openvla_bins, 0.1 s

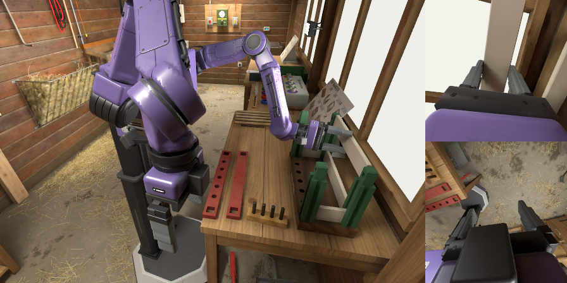R -51 130 380, 2 85 53, -34 50 -80, 94. L 447 2 754, 89 24 -38, 0 85 53, 55. Base. Camera 638, -2 -85 -53

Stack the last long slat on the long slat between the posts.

128 128 128 128 128 128 255 127 136 133 128 128 128 123 128 128 128
